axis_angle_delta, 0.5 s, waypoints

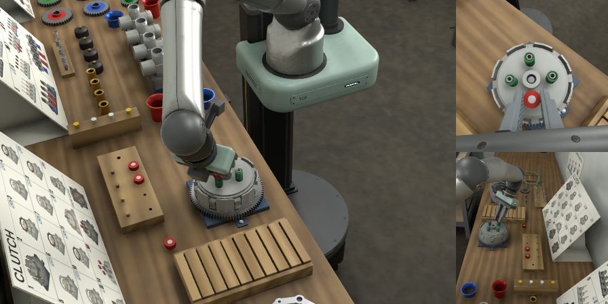R 397 -338 109, -35 35 -87, 70 71 0, 21. Base. Camera 1284 -608 1024, -69 23 -68, 36 93 -5

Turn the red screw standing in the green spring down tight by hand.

rotation: -0.67 -0.60 0.44 1.1; gripper: 3.2
base: 0.1 0.0 0.0
